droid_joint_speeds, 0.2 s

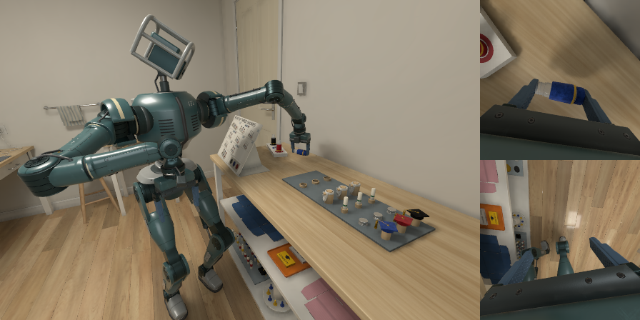R joints 70 48 -75 121 -101 97 -110, 379 -173 108, 0 0 -100, 0 -100 0, 110. L joints 108 26 119 85 -112 -46 -4, 281 673 65, -2 19 -98, 99 12 0, 82. Torso joints 360. Base. Camera 953 -422 484, -70 63 -34, 68 73 -5

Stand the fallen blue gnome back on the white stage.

[0.01, 0.00, 0.01, 0.00, 0.02, 0.01, 0.01, 0.00, -0.09, -0.18, 0.21, 0.03, -0.06, -0.01, 0.56, 0.28, -0.007, 0.000, 0.000, 0.00]
